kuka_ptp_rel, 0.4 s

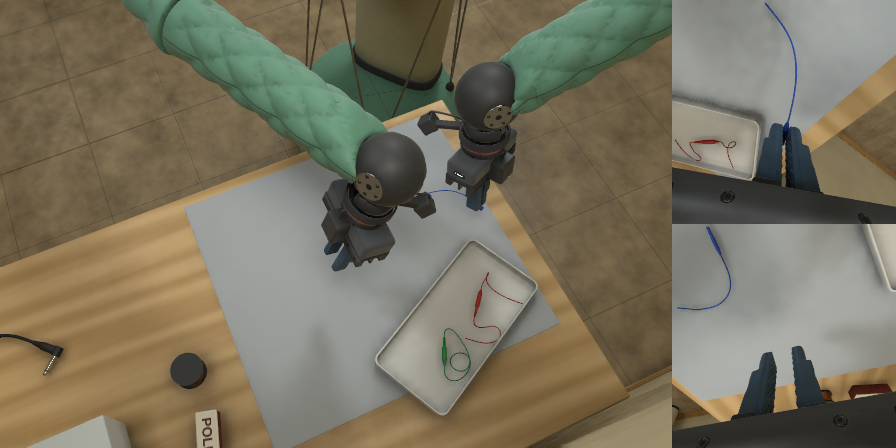R joints 99 -6 -94 73 -99 96 -65, 801 296 96, 27 -20 -94, 61 79 0, 18. L joints -22 125 13 129 -87 63 129, 603 438 65, 15 18 -97, -97 24 -10, 6. Torso joints 532. Camera 1091 463 914, -37 -21 -90, -47 88 -1

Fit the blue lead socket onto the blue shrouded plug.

R: PTP_REL {A1 -0.08, A2 0.09, A3 0.06, A4 2.86, A5 0.25, A6 0.40, A7 2.77}
L: PTP_REL {A1 12.21, A2 -12.44, A3 -6.03, A4 0.40, A5 -2.51, A6 -2.56, A7 -14.17}
L: GRIP(0.1)
